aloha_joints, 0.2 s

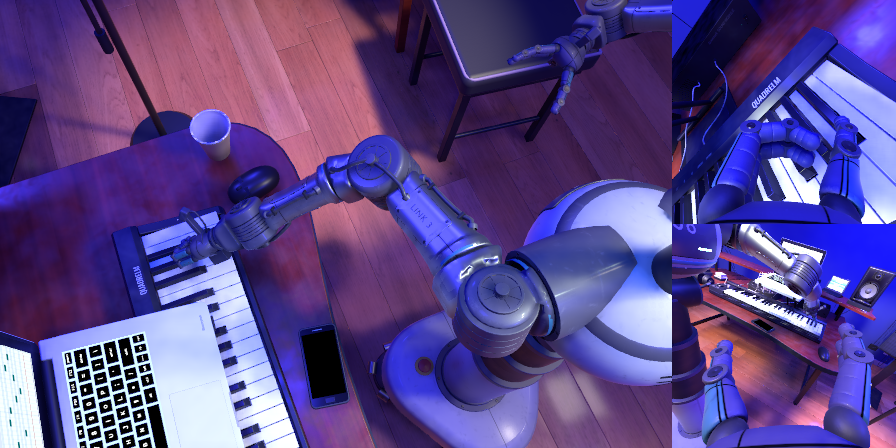R joints 109 36 39 85 27 -77 -57, 320 -71 287, -37 93 -7, 86 37 35, 83, tips 0 -50 96, 8 49 97, -8 49 97. L joints 78 1 -63 79 139 -9 3, 324 539 108, 18 80 -57, 65 -53 -55, 23, tips 0 49 96, 8 14 65, -8 14 65. Torso joints 342. Camera -59 421 1034, 34 -15 -93, -37 -93 2
[1.365, 0.020, -1.098, 1.379, 2.431, -0.157, 0.051, 0.28, 0.000, 0.049, 0.096, 0.008, 0.014, 0.065, -0.008, 0.014, 0.065, 1.907, 0.636, 0.678, 1.491, 0.472, -1.352, -0.994, 1.00, 0.000, -0.050, 0.096, 0.008, 0.049, 0.097, -0.008, 0.049, 0.097, 0.342]

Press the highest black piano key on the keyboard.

[1.402, 0.010, -1.096, 1.413, 2.405, -0.161, 0.040, 0.29, 0.000, 0.050, 0.096, 0.008, 0.014, 0.065, -0.008, 0.014, 0.065, 1.907, 0.636, 0.678, 1.491, 0.472, -1.352, -0.993, 1.00, 0.000, -0.050, 0.096, 0.008, 0.049, 0.097, -0.008, 0.049, 0.097, 0.342]
